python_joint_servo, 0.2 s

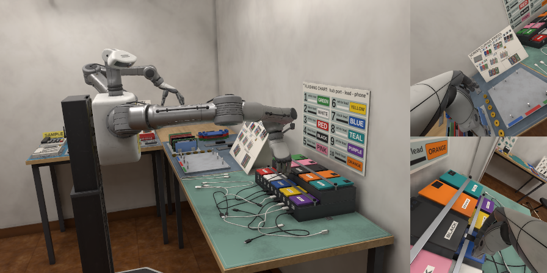R joints 86 50 -90 67 -97 88 -46, 716 -279 116, 13 24 -96, -13 -96 -26, 0, tips 19 45 123, 19 59 124, 7 47 72, -11 45 64. L joints 77 139 -73 129 -70 51 -170, 356 448 333, 0 0 -100, -100 0 0, 104, tips 9 10 133, 25 -112 135, 6 -113 135, -11 -113 131. Torso joints 715. Base. Camera 86 -1536 633, 22 95 -24, 97 -24 -5
right.servo_j([1.499, 0.877, -1.579, 1.162, -1.698, 1.533, -0.795])
right.gripper.move(0.000)
right.move_thumb(0.019, 0.045, 0.123)
right.move_index(0.019, 0.059, 0.124)
right.move_middle(0.007, 0.047, 0.072)
right.move_ring(-0.011, 0.045, 0.064)
left.servo_j([1.345, 2.424, -1.276, 2.252, -1.228, 0.893, -2.960])
left.gripper.move(0.104)
left.move_thumb(0.009, 0.010, 0.133)
left.move_index(0.025, -0.112, 0.135)
left.move_middle(0.006, -0.113, 0.135)
left.move_ring(-0.011, -0.113, 0.131)
torso.move(0.715)
base.move(0.000, 0.000, 0.000)

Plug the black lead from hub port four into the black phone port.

right.servo_j([1.498, 0.874, -1.577, 1.149, -1.697, 1.529, -0.804])
right.move_thumb(0.019, 0.050, 0.121)
right.move_index(0.020, 0.055, 0.122)
right.move_middle(0.007, 0.047, 0.071)
left.servo_j([1.345, 2.424, -1.275, 2.253, -1.228, 0.894, -2.960])
